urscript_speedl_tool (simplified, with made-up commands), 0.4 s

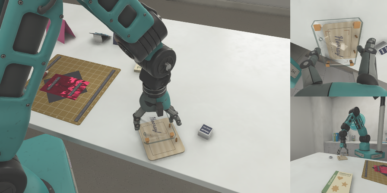R 13 562 471, 0 100 1, 97 0 25, 85, tips 0 -51 123, 19 70 121, 0 49 124, -19 66 121. Camera 623, -2 70 72, 100 3 0

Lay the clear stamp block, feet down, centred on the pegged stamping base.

speedl(in_tool([-0.034, 0.005, 0.001, 0.00, 0.00, -0.08]), a=5)
rq_move(85)
set_thumb([0.000, 0.000, 0.000])
set_index([0.000, 0.000, 0.000])
set_middle([0.000, 0.000, 0.000])
set_ring([0.000, 0.000, 0.000])
